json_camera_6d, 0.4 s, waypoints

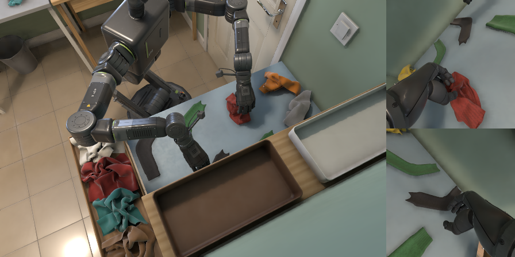R 25 129 963, 3 40 92, 66 68 -31, 30, tips 15 24 124, 21 70 125, 4 69 125, -12 70 122, -27 72 109. L 214 -98 1113, 3 40 92, -19 -90 39, 22, tips 15 -28 124, 21 -66 125, 4 -66 125, -13 -65 122, -28 -67 109. Base. Camera 1043, -3 -40 -92
{"right": {"position": [0.025, 0.129, 0.963], "rotation": [0.751, -0.613, 0.245, 0.659, 0.683, -0.314], "gripper": 0.030, "thumb": [0.015, 0.024, 0.124], "index": [0.021, 0.070, 0.125], "middle": [0.004, 0.069, 0.125], "ring": [-0.012, 0.070, 0.122], "little": [-0.027, 0.072, 0.109]}, "left": {"position": [0.214, -0.098, 1.113], "rotation": [-0.982, 0.185, -0.048, -0.189, -0.899, 0.394], "gripper": 0.022, "thumb": [0.015, -0.028, 0.124], "index": [0.021, -0.066, 0.125], "middle": [0.004, -0.066, 0.125], "ring": [-0.013, -0.065, 0.122], "little": [-0.028, -0.067, 0.109]}, "base": [0.000, 0.000, 0.000]}

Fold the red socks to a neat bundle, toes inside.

{"right": {"position": [0.025, 0.129, 0.963], "rotation": [0.751, -0.613, 0.245, 0.659, 0.683, -0.315], "gripper": 0.030, "thumb": [0.015, 0.024, 0.125], "index": [0.021, 0.070, 0.125], "middle": [0.004, 0.069, 0.125], "ring": [-0.012, 0.070, 0.122], "little": [-0.027, 0.072, 0.109]}, "left": {"position": [0.228, -0.097, 1.097], "rotation": [-0.997, 0.082, -0.002, -0.076, -0.916, 0.395], "gripper": 0.022, "thumb": [0.015, -0.028, 0.124], "index": [0.021, -0.066, 0.125], "middle": [0.004, -0.066, 0.125], "ring": [-0.012, -0.066, 0.122], "little": [-0.028, -0.067, 0.109]}, "base": [0.000, 0.000, 0.000]}
